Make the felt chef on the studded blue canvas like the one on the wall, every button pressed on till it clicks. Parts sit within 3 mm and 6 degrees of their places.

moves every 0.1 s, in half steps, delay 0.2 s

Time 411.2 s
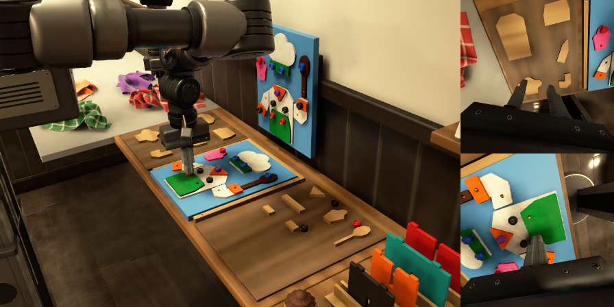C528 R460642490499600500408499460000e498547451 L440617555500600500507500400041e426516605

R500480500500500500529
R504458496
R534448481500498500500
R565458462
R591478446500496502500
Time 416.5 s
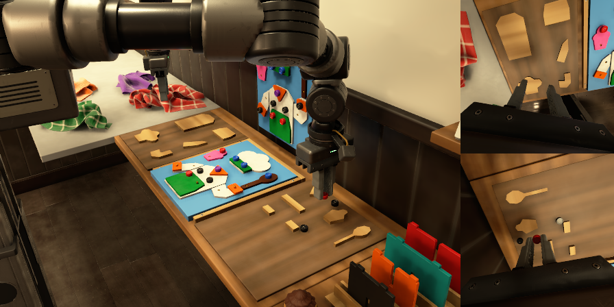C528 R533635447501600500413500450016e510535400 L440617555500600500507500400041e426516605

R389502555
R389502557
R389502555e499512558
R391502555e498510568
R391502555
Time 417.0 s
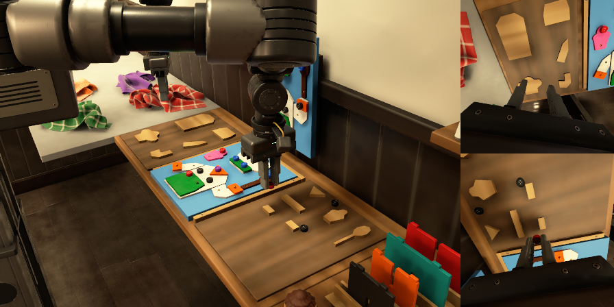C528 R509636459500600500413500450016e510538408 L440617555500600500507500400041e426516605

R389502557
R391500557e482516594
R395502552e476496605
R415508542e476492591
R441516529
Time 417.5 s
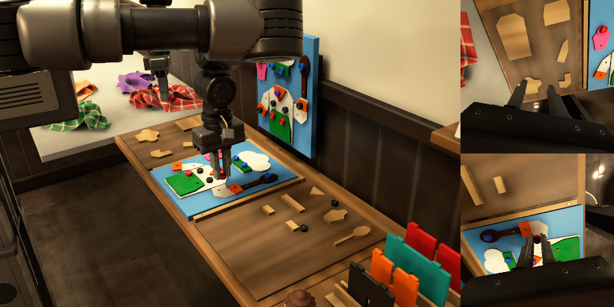C528 R479636474500600500413500450016e508542427 L440617555500600500507500400041e426516605

R466524515
R486528504
R498520500
hold
hold
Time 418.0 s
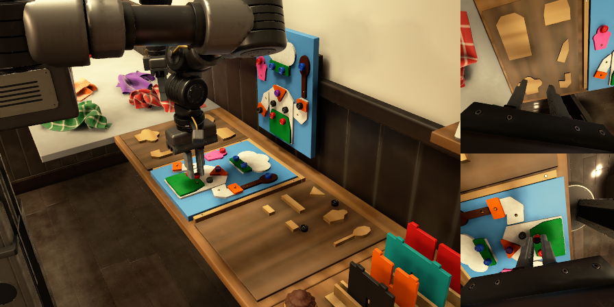C528 R465640480500600500413500450016e503544442 L440617555500600500506500400041e426516605

R500498500
hold
hold
hold
R502502498
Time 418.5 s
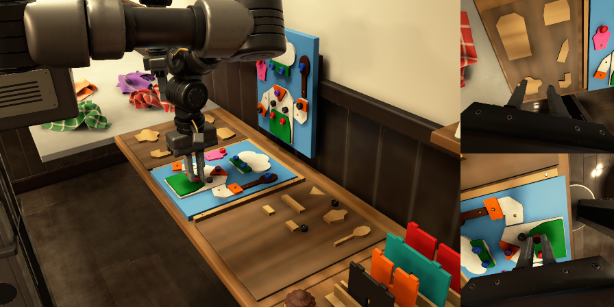C528 R465641480500600500413500450016e503545442 L440617555500600500507500400041e426516605

R500504500
R500512500
R500516500
R500512498
hold
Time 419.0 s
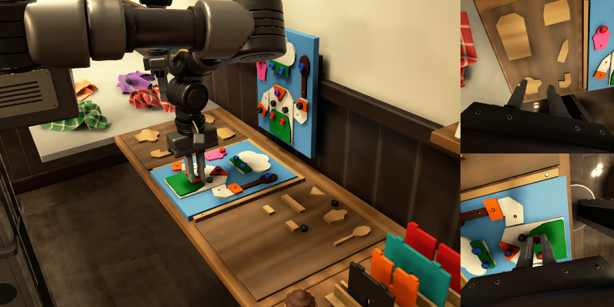C528 R466642480500600500413500450016e503545441 L440617555500600500507500400041e426516605

R502504500502500500500
hold
R500504500
hold
R500510500
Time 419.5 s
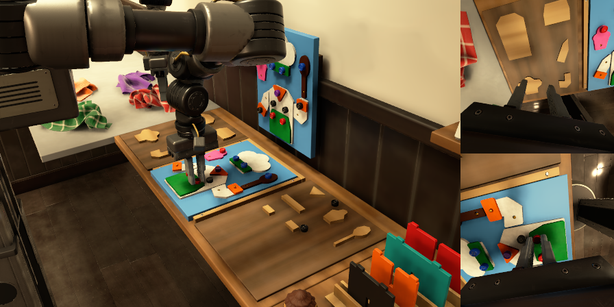C528 R466644480500600500413500450016e503547441 L440617555500600500507500400041e426516605

R500520500
R500526500
hold
R502518500
R502506500
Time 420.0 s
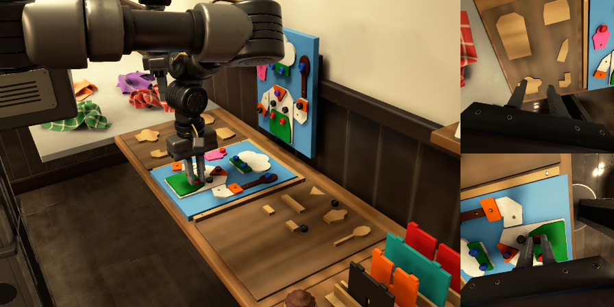C528 R465644480501600500413501450016e503547441 L439617555500600500506500400041e426516605

R502502500
R502500500
hold
hold
hold
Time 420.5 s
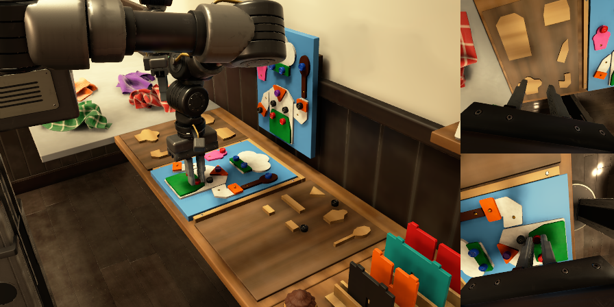C528 R465644480500600500413500450016e503547441 L440617555500600500507500400041e426516605

R502500500500500500510
R502500500500500500508
hold
hold
R498496500
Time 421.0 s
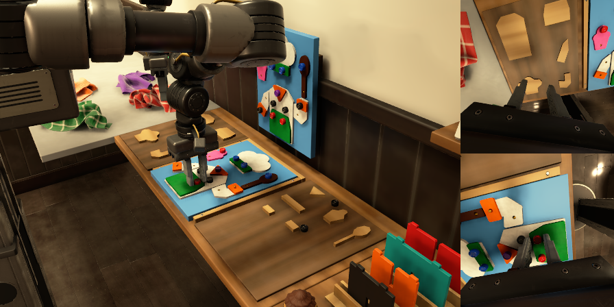C528 R466644480500600500413500450025e503547441 L440617555500600500507500400041e426516605

R498480500
R504460496500498500500
R524450479500492500500
R549454461500486500500
R571474444500480500500e526458419
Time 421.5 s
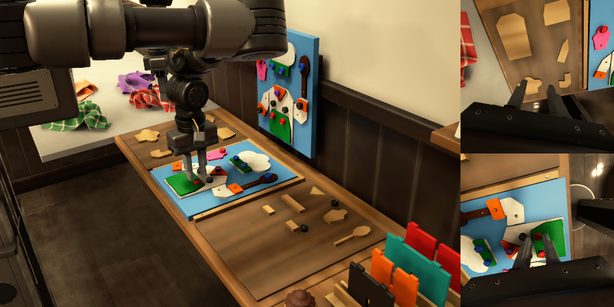C528 R466639480500600501414500449024e503544440 L440617555500600500507500400041e426516605

R585494436500476500500
R590506432500472500500
R588508432500472500500
R588506432500474500500
R588506432500474500500
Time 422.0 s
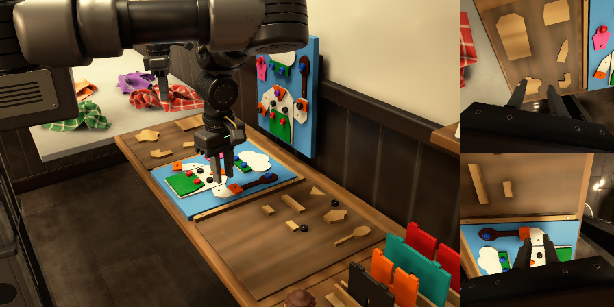C528 R485635466500600501425500434024e509536421 L440617555500600500507500400041e426516605

R588508432500474500500e500484426
R588508432500472498500e496486432 Le500502500
R588506432500472498500e497490438
R586506432500474500500e495490444
R583510436500476500500e495494456
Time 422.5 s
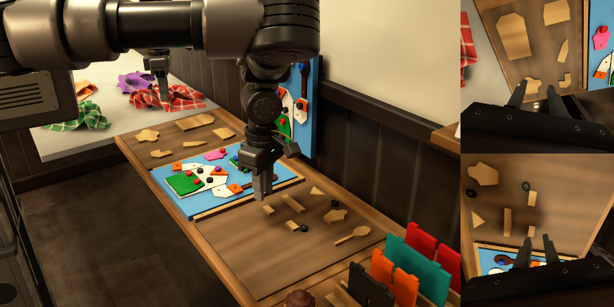C528 R507637450500600501442500419024e510533401 L440617555500600500507500400041e426516605

R575510442500476498500e493500464
R553516461500482498500e495518474
R529520477e498528486
R510516492e498526492
Re500512498
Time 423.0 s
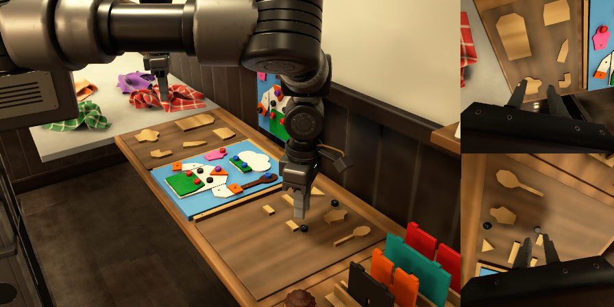C528 R524640437500600501457500410024e509533390 L440617555500600500507500400041e426516605

R498502500
hold
hold
hold
R500516500500492500506
R500532502500484500500
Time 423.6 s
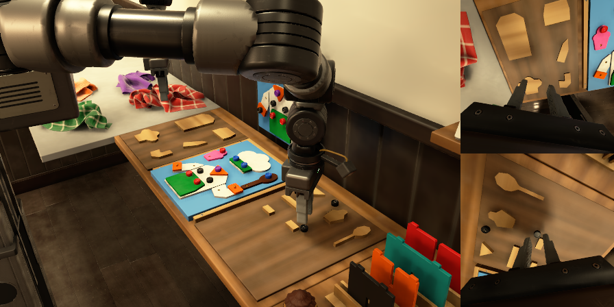C528 R525641436500600500457500410024e508536389 L440617555500600500506500400041e426516605

R500540502
R500534500500494500500
R500522500
hold
hold
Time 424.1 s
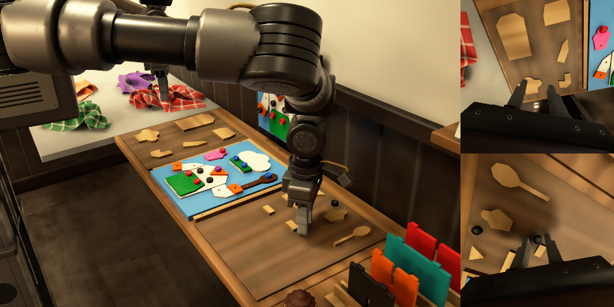C528 R525648436500600500464500407030e508540391 L440617555500600500507500400041e426516605

hold
R500498498500500500471
hold
hold
hold
R498486500
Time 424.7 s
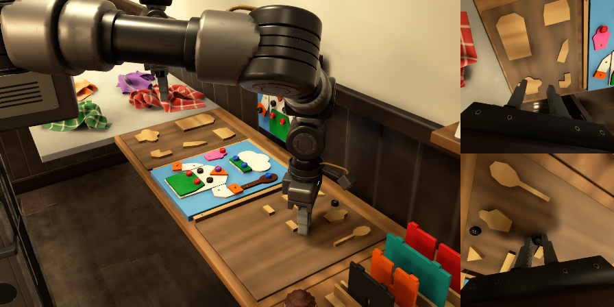C528 R525649436500600500464500407017e508541391 L440617555500600500507500400041e426516605

R498462500
R488440512
R469430531
R443444553e507462528
R424470570498498500500
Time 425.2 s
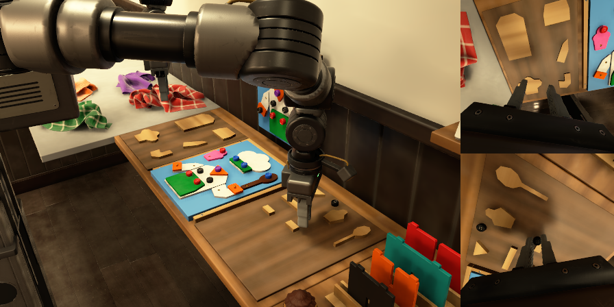C528 R525644436500600500464500407016e508537389 L440617555500600500507500400041e426516605

R412492582
R408502586
R408504586500498502500
R408502584
R406502584e494514604
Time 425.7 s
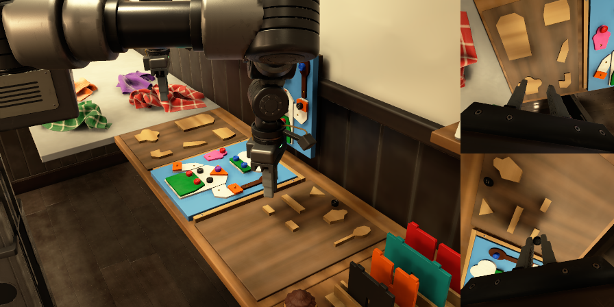C528 R506635453500600499465500406016e510534402 L440617555500600500507500400041e426516605

R408502586e489510610
R408502586500498500500
R408500586
R408500584502498500500
R408502584
